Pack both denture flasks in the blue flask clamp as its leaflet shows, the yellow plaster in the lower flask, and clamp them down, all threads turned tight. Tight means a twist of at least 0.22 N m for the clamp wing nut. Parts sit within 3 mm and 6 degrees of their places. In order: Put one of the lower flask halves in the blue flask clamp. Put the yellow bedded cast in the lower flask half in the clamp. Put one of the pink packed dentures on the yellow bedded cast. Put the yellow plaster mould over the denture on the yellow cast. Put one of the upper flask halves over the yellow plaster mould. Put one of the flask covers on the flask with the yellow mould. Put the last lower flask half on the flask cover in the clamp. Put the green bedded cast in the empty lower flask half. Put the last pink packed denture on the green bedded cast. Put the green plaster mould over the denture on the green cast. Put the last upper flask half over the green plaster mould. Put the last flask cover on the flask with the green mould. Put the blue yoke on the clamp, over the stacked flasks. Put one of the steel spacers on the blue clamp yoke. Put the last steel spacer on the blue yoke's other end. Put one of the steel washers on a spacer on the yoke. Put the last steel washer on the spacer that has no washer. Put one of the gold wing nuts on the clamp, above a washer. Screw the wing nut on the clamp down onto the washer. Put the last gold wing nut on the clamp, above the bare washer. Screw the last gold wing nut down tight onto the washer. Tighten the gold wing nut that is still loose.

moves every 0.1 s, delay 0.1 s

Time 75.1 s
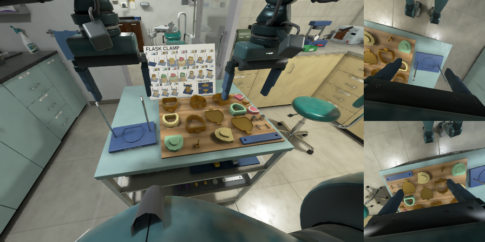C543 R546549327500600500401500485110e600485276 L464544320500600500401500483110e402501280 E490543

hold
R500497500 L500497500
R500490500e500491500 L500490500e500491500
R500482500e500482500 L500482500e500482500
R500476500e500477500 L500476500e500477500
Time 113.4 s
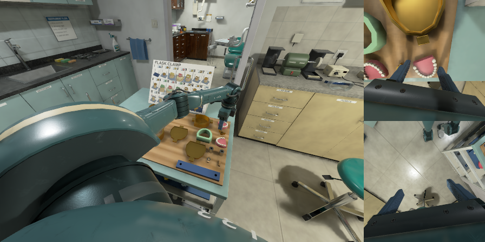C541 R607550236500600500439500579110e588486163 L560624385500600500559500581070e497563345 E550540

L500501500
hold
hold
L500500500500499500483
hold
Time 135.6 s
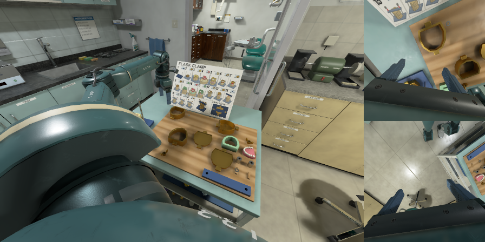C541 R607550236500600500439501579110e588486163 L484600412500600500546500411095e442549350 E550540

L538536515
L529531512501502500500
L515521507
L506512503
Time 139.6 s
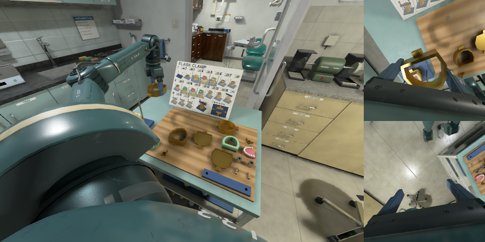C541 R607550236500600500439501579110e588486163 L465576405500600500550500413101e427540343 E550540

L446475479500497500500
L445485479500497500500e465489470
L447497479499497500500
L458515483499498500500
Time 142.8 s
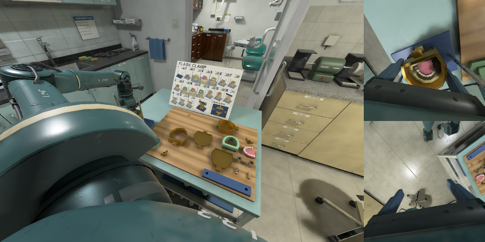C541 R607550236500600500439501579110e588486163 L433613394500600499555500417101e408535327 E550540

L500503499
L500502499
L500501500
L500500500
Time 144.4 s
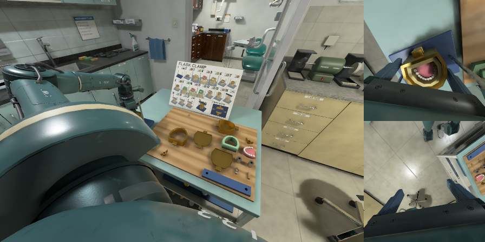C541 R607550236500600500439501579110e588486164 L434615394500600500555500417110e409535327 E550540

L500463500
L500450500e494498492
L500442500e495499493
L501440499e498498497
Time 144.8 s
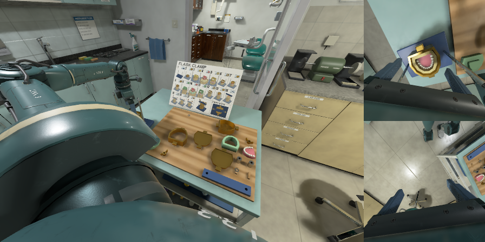C541 R607550236500600500439501579110e588486164 L434594394500600500555500417110e406533324 E550540

L508444495e500499500
L519454490
L535478482500501500500
L547504475499502500500
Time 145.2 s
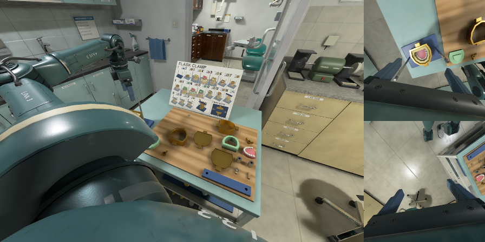C541 R607550236500600500439501579110e588486164 L439576391500600501555500417110e406533324 E550540

L553517472499502500500
L554519471499502500500
L554518471
L554518471500502500500
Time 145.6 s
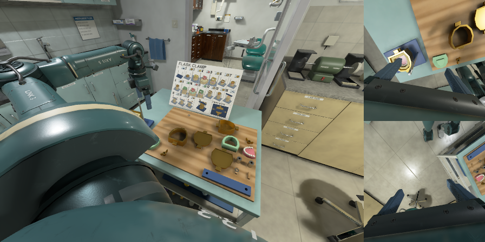C541 R607550236500600500439501579110e588486164 L463583377500600500553500415110e408533327 E550540

L553518471
L553518472499502499500
L553518472499502499500
L553518472
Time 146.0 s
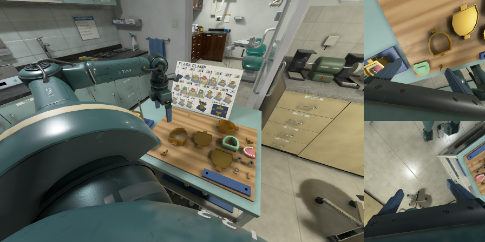C541 R607550236500600500439501579110e588486164 L486591365500600500550500414110e417537336 E550540

L553518472500501500500
L553518471500502500500
L553518472e542518525
L552518472499502499500e547516522
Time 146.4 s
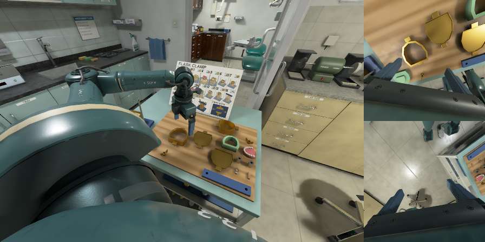C541 R607550236500600500439501579110e588486163 L508599352499600500548501413110e434545347 E550540

L553517472
L553517472500502500500
L553517472500502500500
L551518472
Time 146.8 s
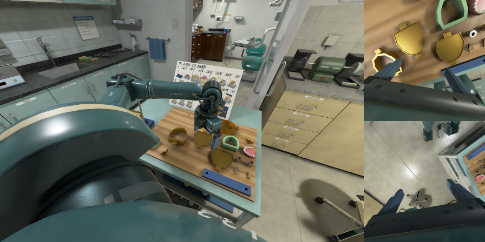C541 R607550236500600500439501579110e588486163 L531606340499600500546500411110e457553353 E550540

L543519476500501499500
L533518482
L518514491500501499500
L506510497
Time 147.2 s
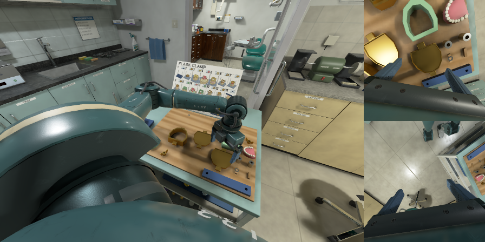C541 R607550236500600500439501579110e588486164 L545613332500600500545500411110e473559352 E550540

L501506500
L500502500
hold
hold
hold
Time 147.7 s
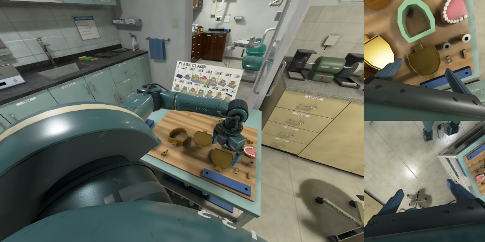C541 R607550236500600500439500579110e588486164 L545615332500600500545500411110e473559352 E550540

L501508501
L502516503500499500500
L501520503
L501519502
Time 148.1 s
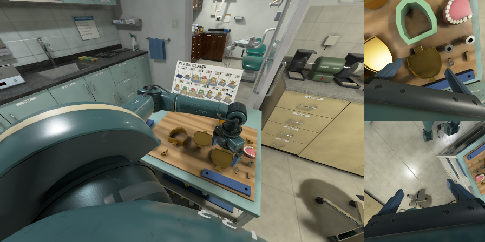C541 R607550236500600500439500579110e588486163 L546620332500600500546500411110e473562352 E550540

L501514500
L501508500
hold
hold
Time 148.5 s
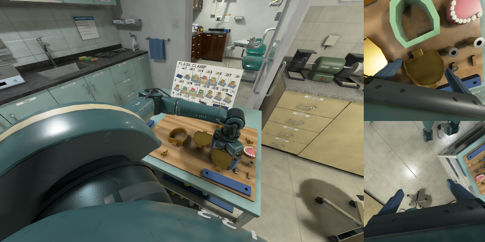C541 R607550236500600500439500579110e588486163 L546624333500600500545500411110e473563351 E550540

hold
L500500500500500500480
hold
hold
hold
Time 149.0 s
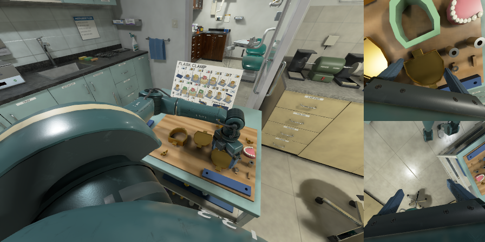C541 R607550236500600500439500579110e588486163 L546624333500600500545500411101e473563351 E550540

hold
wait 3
L500493500
L500485500
L501470500
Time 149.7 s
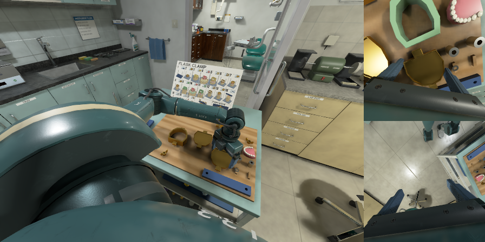C541 R607550236500600500439501579110e588486163 L546622333500600500545500411101e473562351 E550540

L500457500e500480505
L500450500
L500451500
L500452500
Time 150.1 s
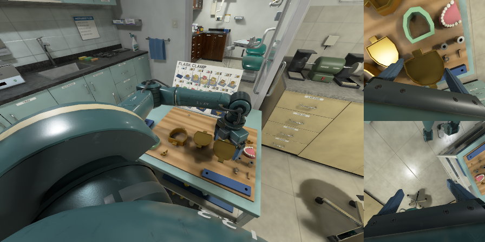C541 R607550236500600500439501579110e588486163 L546604332500600500545500411101e473555353 E550540

L500451500
L498450501
L494450503e500476502
L484452509500499500500e486469503
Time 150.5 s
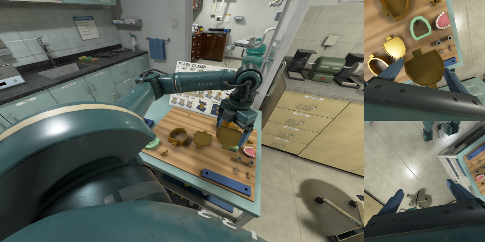C541 R607550236500600500439501579110e588486163 L545586333500600500545500411101e475549354 E550540

Re500502500 L472457515e472467502
L459469521500499500500e457480499
L451480525500499500500e450490495
L445490528500498500500
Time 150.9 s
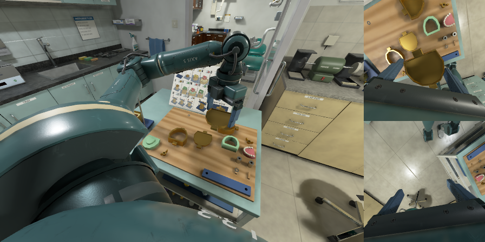C541 R607550236500600500439500579110e588486163 L529570342501600500547500412101e458537354 E550540

L443495530
L443496529500498501500
L443496529
L444495530500498500500
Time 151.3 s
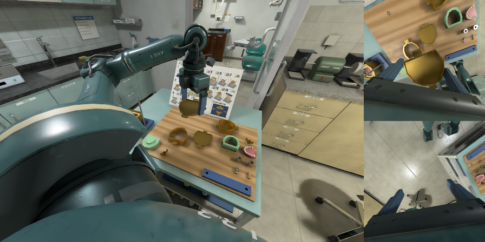C541 R607550236500600500439500579110e588486163 L505568355500600500549500413101e434538347 E550540

L444495530
L443496530500498500500
L443496529
L444495529500498501500
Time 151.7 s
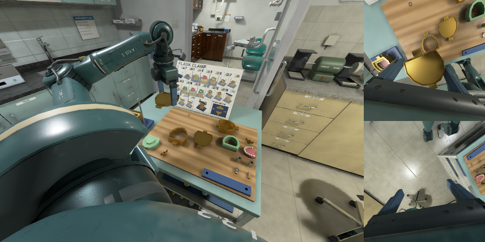C541 R607550236500600500439500579110e588486163 L484567366501600500551499414101e421539339 E550540

L444495530
L443496530500498500500
L443496530
L444498529500498500500e490492487
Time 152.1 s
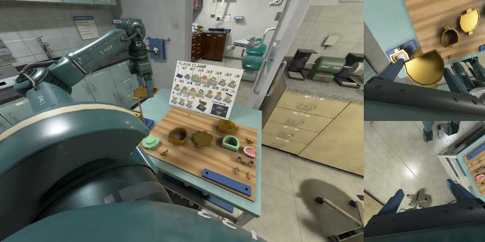C541 R607550236500600500439500579110e588486163 L457566381501600499553499415101e410538329 E550540

L447503528e492488489
L453515525e494488491
L462527521501499501500e496496495
L475538514e497498496
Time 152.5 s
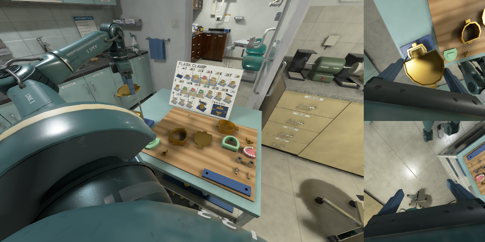C541 R607550236500600500439501579110e588486163 L437573392501600499554499416101e407535325 E550540

L487544508e497500496
L495547502
L501545501
L501539500
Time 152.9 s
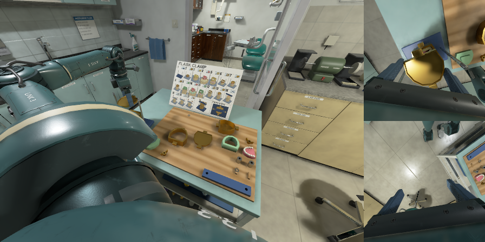C541 R607550236500600500439501579110e588486163 L433593394501600500554499416101e406535324 E550540

L501531499
L501519499
L501509499
L501502500
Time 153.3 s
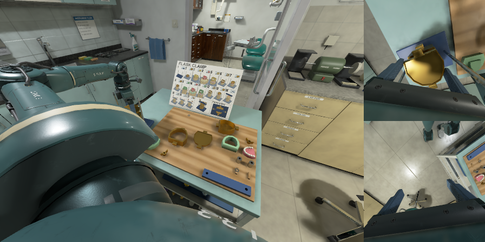C541 R607550236500600500439501579110e588486163 L433603394501600500554499416101e407535325 E550540

hold
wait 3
L500499499
L500501498
L500503498499499501500
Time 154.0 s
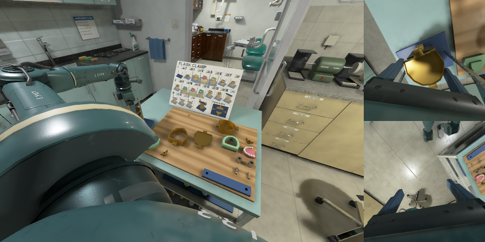C541 R607550236500600500439501579110e588486163 L434604394501600500554499416101e407535325 E550540

L500503498
L501503499
L501503500
L500504500
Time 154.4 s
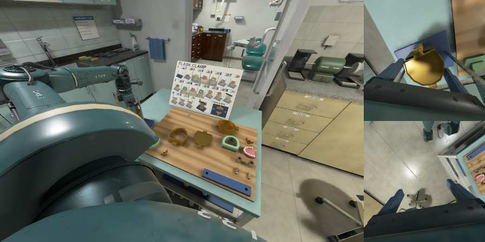C541 R607550236500600500439501579110e588486163 L434606393500600499555499417101e407535325 E550540

L500504500
L500503499
L500501499
L500500499
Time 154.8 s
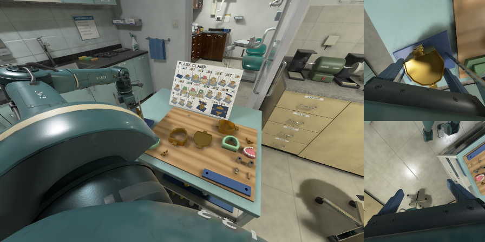C541 R607550236500600500439501579110e588486163 L434608393500600499555499417101e407535326 E550540

hold
hold
L500498500
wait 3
L500500500500500500510
hold
hold
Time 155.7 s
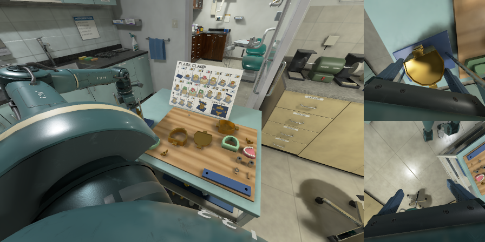C541 R607550236500600500439500579110e588486164 L433608394500600499555499417110e407535326 E550540

hold
hold
hold
L500492499
L500481499
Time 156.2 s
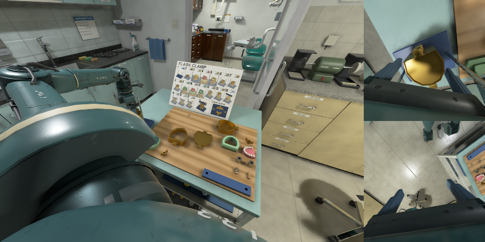C541 R607550236500600500439501579110e588486163 L434607393500600499555499416110e407535326 E550540

L500464500
L500450500
L500441500
L503439500e502501503
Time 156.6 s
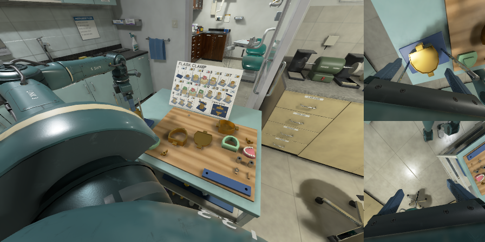C541 R607550236500600500439501579110e588486164 L434588393500600499555499416110e406533324 E550540

L516447498500494500500
L531461497500488500500
L547485496500483501500
L557505496500479500500
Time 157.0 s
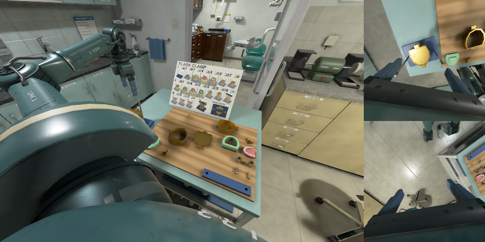C541 R607550236500600500439501579110e588486164 L445571392500600500567500426110e410534329 E550540

L560516495499478500500
L559519495499478500500
L560520494500478500500
L560520494500478499500
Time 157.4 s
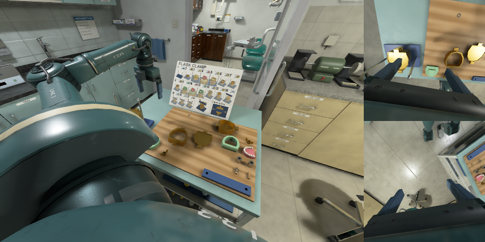C541 R607550236500600500439501579110e588486163 L471579389499600500587500451110e419538337 E550540

L559520495500478499500
L558520495500478500500
L559520495500478500500
L558520495500478500500
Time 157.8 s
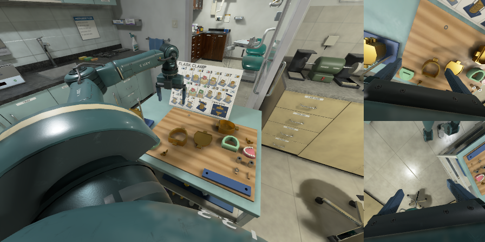C541 R607550236500600500439501579110e588486163 L493586387500600500597500477110e429542345 E550540

L558520495500478500500e542512517
L559520495500478500500
L559520495501478499500
L559520494501478499500
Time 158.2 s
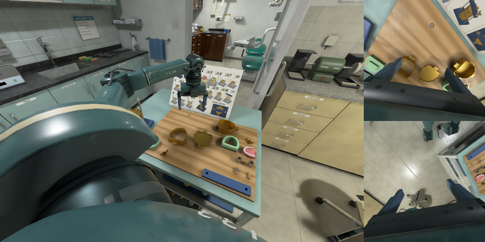C541 R607550236500600500439501579110e588486163 L521596384500600500599500514110e453549353 E550540

L558520495500478500500
L559520495500478500500
L559520495500478500500
L557520495501479499500
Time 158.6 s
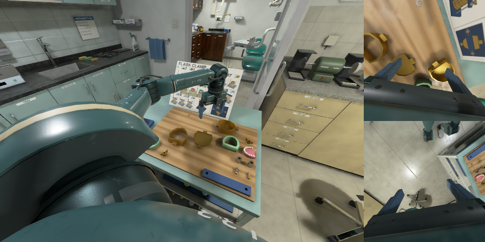C541 R607550236500600500439501579110e588486163 L546605381499600499589501545110e477555353 E550540

L548520496501482499500
L536519497500486500500
L520515499500492500500
L508510500
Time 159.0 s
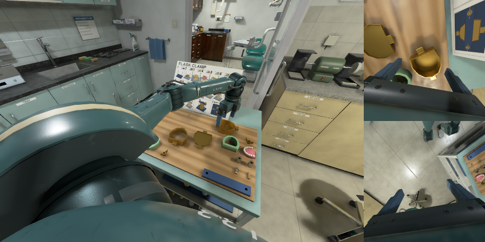C541 R607550236500600500439501579110e588486163 L562612379499600499578501562110e494557348 E550540

L501506501
hold
L499500500
hold
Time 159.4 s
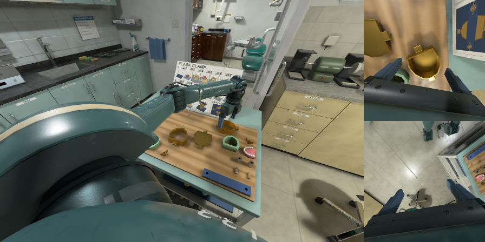C541 R607550236500600500439501579110e588486163 L562614380500600500578500562110e494558348 E550540

hold
hold
L499503500500499500500
L499506500
L499512501500499500500
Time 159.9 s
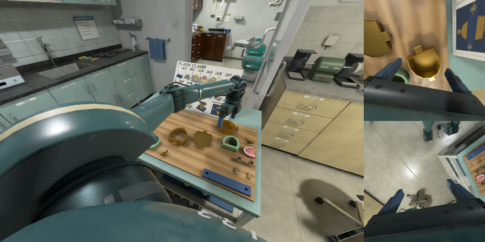C541 R607550236500600500439500579110e588486164 L562615380500600500578500563110e493558348 E550540

L499517501500499500500
L499519500
L500518499
L500513500
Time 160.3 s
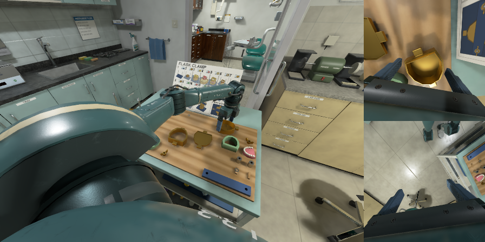C541 R607550236500600500439500579110e588486163 L561620380500600500577500564110e494561347 E550540

L500508500
L500503500
hold
hold
